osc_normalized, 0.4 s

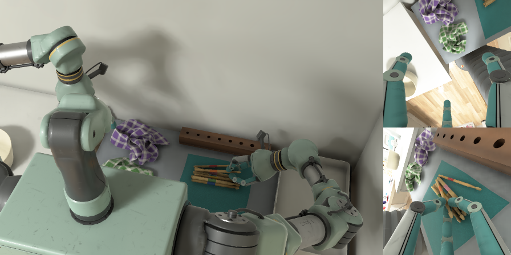R 515 -175 49, 2 79 -61, -1 -61 -79, 6, tips 0 -12 146, 9 6 146, -9 6 146. L 397 218 317, 0 0 -100, 0 -100 0, 142, tips 0 82 147, 71 -41 147, -71 -41 147. Camera -302 -239 1205, 63 15 -76, 24 -97 0

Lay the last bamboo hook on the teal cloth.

[-0.003, -0.009, -0.045, 0.000, 0.000, 0.000, 0.94, 0.000, 0.000, 0.000, 0.009, 0.007, -0.002, -0.013, 0.008, 0.009, 0.000, 0.000, 0.000, 0.000, 0.000, 0.000, -1.00, 0.000, 0.000, 0.000, 0.000, 0.000, 0.000, 0.000, 0.000, 0.000]
